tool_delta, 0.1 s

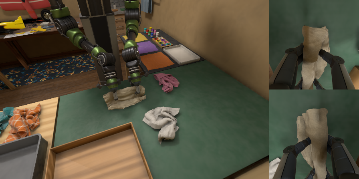R -138 551 498, 0 100 0, -32 0 95, 1, tips 0 -9 143, 12 9 145, -12 10 145. L -13 551 542, 0 100 0, 34 0 -94, 0, tips 0 8 144, 12 -7 145, -12 -7 145. Base. Camera 600, -3 70 72, 100 4 0

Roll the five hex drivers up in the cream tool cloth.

R500496487500500500499t500507497i500496498m500492497 L500504487500500500500t500492497i500506498m500507498 B500500500
